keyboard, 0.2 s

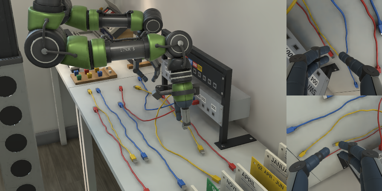R 103 576 1017, 7 95 30, -10 -29 95, 18, tips 0 -18 146, 12 17 147, -12 17 147. L 7 613 1433, 23 97 2, -94 22 27, 18, tips 0 18 146, 12 -17 147, -12 -17 146. Base. Camera 1527, -1 43 90, 100 3 0

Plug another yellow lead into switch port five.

L> a7 f4 w18 q7 x1
